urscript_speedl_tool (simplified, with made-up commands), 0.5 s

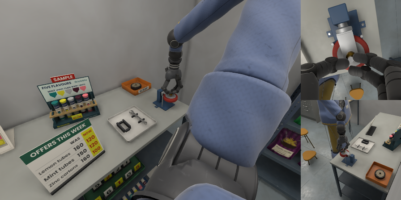R 144 450 748, 1 100 1, 91 -1 41, 2, tips 0 -15 159, 15 13 161, -15 6 158. Base. Head -62 34. Camera 580, 0 56 83, 100 0 0

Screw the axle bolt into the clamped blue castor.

speedl(in_tool([0.004, -0.014, 0.000, 0.00, -0.01, 1.88]), a=5)
rq_move(255)
set_thumb([0.000, 0.000, 0.000])
set_index([0.000, 0.000, 0.000])
set_middle([0.000, 0.000, 0.000])
set_base([0.000, 0.000, 0.000])
set_head([0.00, 0.00])
